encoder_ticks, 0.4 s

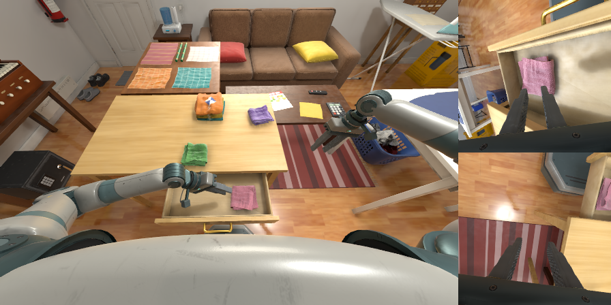R joints 55 69 -65 107 85 -80 34, 517 -415 863, -1 18 -98, -1 98 18, 51. L joints 28 44 -72 129 50 -51 74, 348 12 767, 3 -68 -73, -1 73 -68, 26. Torso joints 733. Base. Head 0 57. Camera 124 -1 1444, 54 0 -84, 0 -100 0
2670,2834,1306,3263,3010,1140,2436,51,2368,2543,1230,3512,2613,1463,2887,26,733,0,0,2048,2049,2700

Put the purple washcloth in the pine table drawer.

2671,2834,1307,3264,3011,1139,2436,51,2416,2541,1257,3575,2620,1395,2964,32,732,0,0,2048,2049,2699
